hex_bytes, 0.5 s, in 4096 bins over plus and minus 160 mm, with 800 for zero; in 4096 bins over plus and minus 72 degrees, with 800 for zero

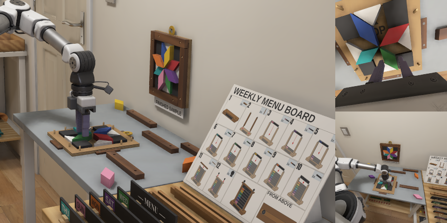R -249 551 1693, 0 100 0, 49 0 -87, 39. Base. Camera 598, 1 27 96, 100 -4 0

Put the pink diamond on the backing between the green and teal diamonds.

713E796E67F67F8BCD919800800800
